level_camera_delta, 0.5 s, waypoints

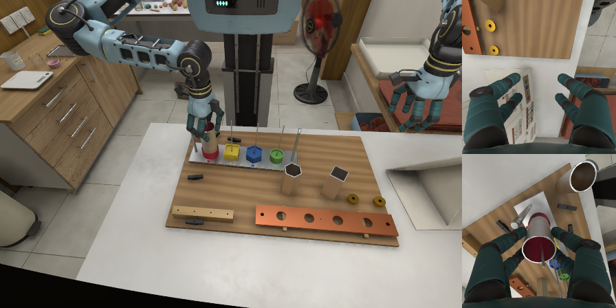R -92 481 504, 0 100 -1, 55 0 84, 36, tips 19 -26 131, 19 26 131, -19 26 131, -19 -26 131. L 433 413 458, 0 100 0, 6 0 100, 55, tips 18 36 130, 19 -36 131, -19 -36 131, -19 36 131. Base. Camera 608, -3 76 65, 100 4 0

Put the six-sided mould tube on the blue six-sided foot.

R500482500500500500510t500494500i500504500m500506500r500495500 L483503495500500500496t500497500i500503500m500503500r500497500 B500500500
